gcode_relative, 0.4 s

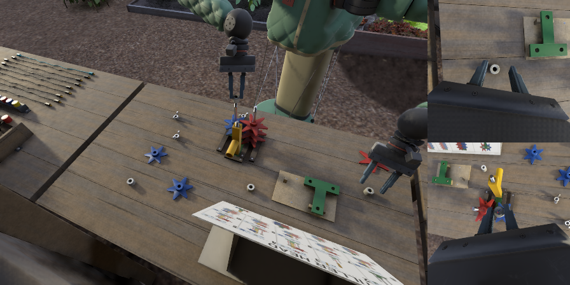R 737 165 207, 42 37 -83, 66 -75 1, 23. L 629 637 49, 56 7 -83, 13 -99 0, 47. Camera 1178 544 698, -40 -47 -79, -71 70 -6

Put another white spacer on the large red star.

T1 G91 G1 X0.0 Y0.0 Z0.0 A0.0 B0.0 C0.0 S0.1
T2 G91 G1 X-1.0 Y3.5 Z-20.6
